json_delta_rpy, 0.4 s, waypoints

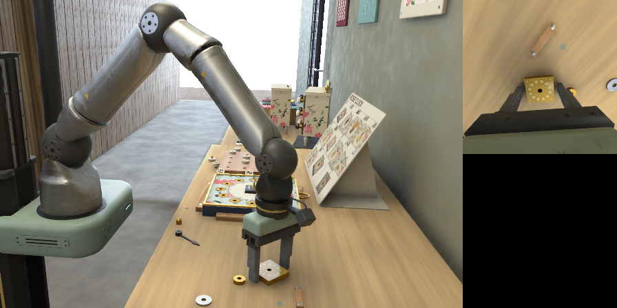R 537 -209 14, 0 0 -100, -72 -69 0, 71. Base. Camera 519 -937 453, -8 96 -28, 100 9 3

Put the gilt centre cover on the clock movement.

{"arm": {"position": {"x": 0.2, "y": 0.0, "z": 0.3}, "grip": 0.41}, "base": {"forward": 0.0, "left": -0.2, "turn_left": 0.0}}
